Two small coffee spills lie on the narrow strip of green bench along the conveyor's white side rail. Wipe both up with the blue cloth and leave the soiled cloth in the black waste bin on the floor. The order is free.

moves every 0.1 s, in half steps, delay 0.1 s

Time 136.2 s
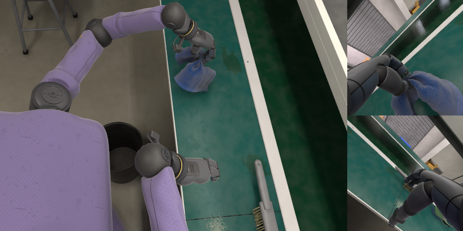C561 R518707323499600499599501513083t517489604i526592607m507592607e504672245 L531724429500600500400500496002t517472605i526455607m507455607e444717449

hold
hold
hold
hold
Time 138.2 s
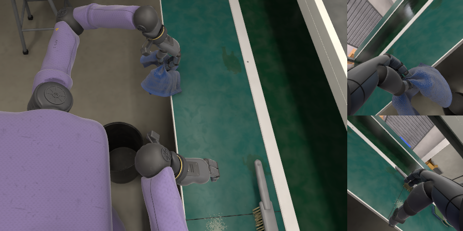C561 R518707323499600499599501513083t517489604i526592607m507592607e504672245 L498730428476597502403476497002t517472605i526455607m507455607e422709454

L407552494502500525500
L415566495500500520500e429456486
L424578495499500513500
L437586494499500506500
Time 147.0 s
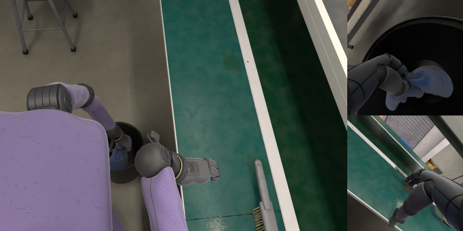C561 R518707323499600499599501513083t517489604i526592607m507592607e505672245 L448892420462593500408462492002t517473606i526456607m507456607e422771423

hold
hold
hold
hold
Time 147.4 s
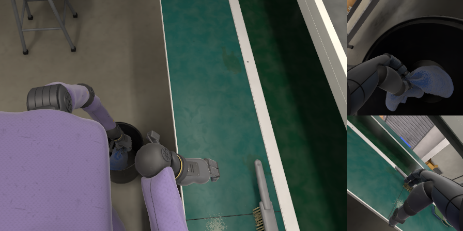C561 R518707323499600499599501513083t517489604i526592607m507592607e505672245 L448892420462593500408462492002t517473606i526456607m507456607e422771423

hold
hold
hold
hold
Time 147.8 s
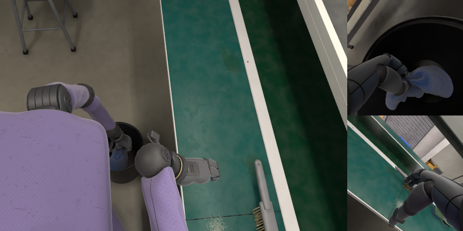C561 R518707323499600499599501513083t517489604i526592607m507592607e505672245 L448892420462593500408462492002t517473606i526456607m507456607e422771423

hold
hold
hold
hold
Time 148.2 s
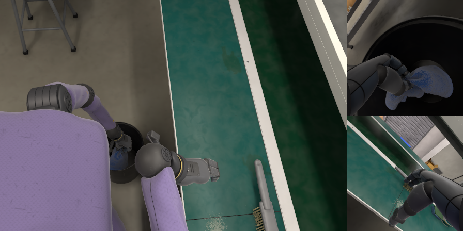C561 R518707323499600499599501513083t517489604i526592607m507592607e505672245 L448892420462593500408462492002t517473606i526456607m507456607e422771423

Lt504466484i500522485m500513493
Lt501484494i500505495m500498498
L498496499t500511500i500480500m500480500
Lt500524500i500470499m500469499
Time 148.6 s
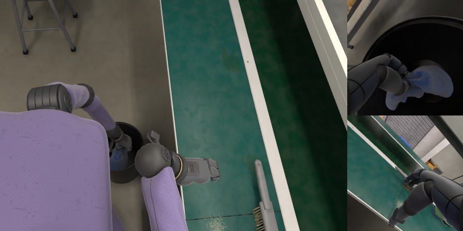C561 R518707323499600499599501513083t517489604i526592607m507592607e505672245 L448892420462593500408462492004t517472605i526453607m507453607e422771423

Lt500529500i500472499m500471499
L500496500t500520499i500480498m500481498
Lt500508499i500493499m500493499
hold
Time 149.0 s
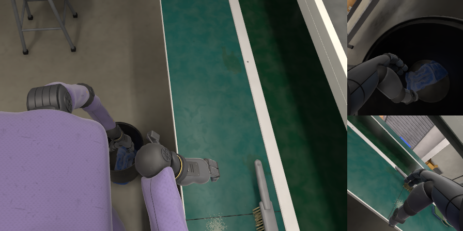C561 R518707323499600499599501513083t517489604i526592607m507592607e505672245 L448892420462593500408462492060t517498605i526422606m507422606e422771423

Lt500499501
L498496499
L498494499
hold
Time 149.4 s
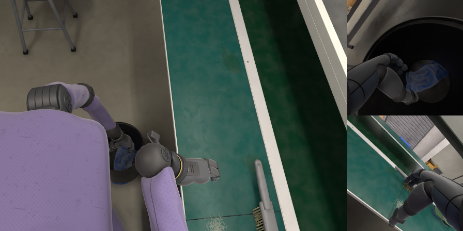C561 R518707323499600499599501513083t517489604i526592607m507592607e505672245 L448892420462593500408462492060t517498606i526422606m507422606e422771423

L498490499
L498478499
L500462500
L500442500e499450552
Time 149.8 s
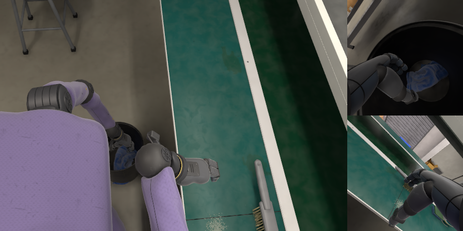C561 R518707323499600499599501513083t517489604i526592607m507592607e505672245 L448889420462593500408462492060t517497606i526422606m507422606e422769426

L498426499e498438560
L496418498e494432559
L497416497e495434552
L499416497e496434544
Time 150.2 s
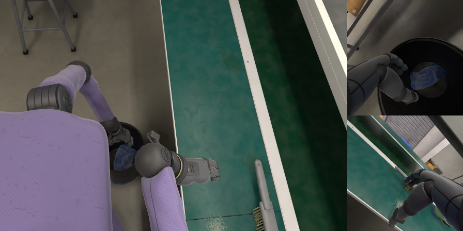C561 R518707323499600499599501513083t517489604i526592607m507592607e505672245 L448873421462593500408462492060t517497606i526422606m507422606e420756438

L497416497e494434539
L499416497e492434534
L499418497498498499500e492436529
L501420498
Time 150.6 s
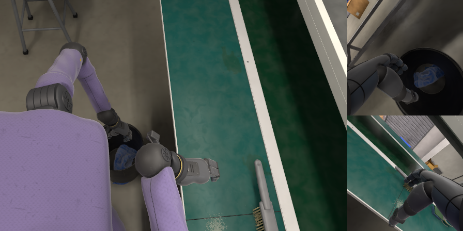C561 R518707323499600499599501513083t517489604i526592607m507592607e505672245 L448856420462593500408462492060t517497606i526422606m507422606e418742447

L498428499500500500500
L499444497
L499464497
hold
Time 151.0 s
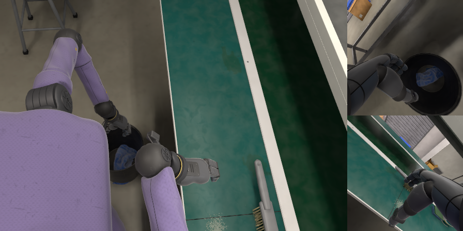C561 R518707323499600499599501513083t517489604i526592607m507592607e505672245 L448842420462593500408463492060t517497606i526422606m507422606e416730451

L500494500
hold
hold
hold
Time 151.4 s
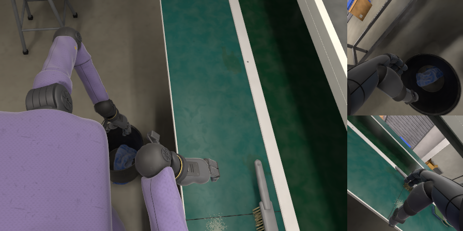C561 R518707323499600499599501513083t517489604i526592607m507592607e505672245 L448841421462593500408462492060t517497606i526422606m507422606e415728451

hold
hold
hold
hold
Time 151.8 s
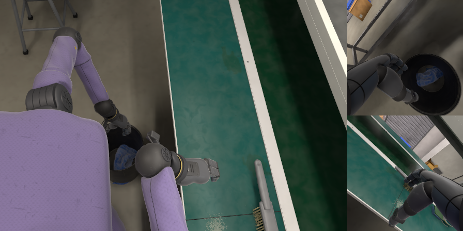C561 R518707323499600499599501513083t517489604i526592607m507592607e504672245 L448841421462593500408462492060t517497606i526422606m507422606e415728451

hold
hold
hold
hold
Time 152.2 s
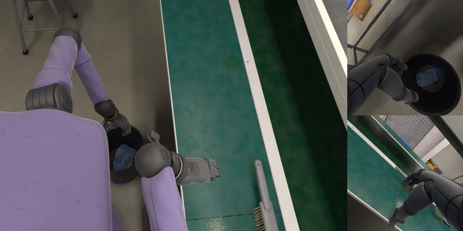C561 R518707323499600499599501513083t517489604i526592607m507592607e504672245 L448842421462593500408462492060t517497606i526422606m507422606e415728451

hold
hold
hold
hold
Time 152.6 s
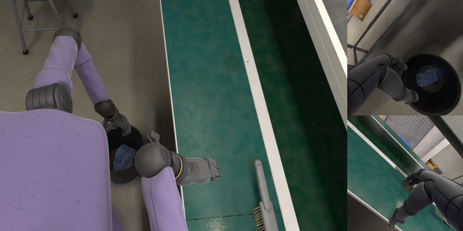C561 R518707323499600499599501513083t517489604i526592607m507592607e504672245 L448842421462593500408462492060t517497606i526422606m507422606e415728451

done
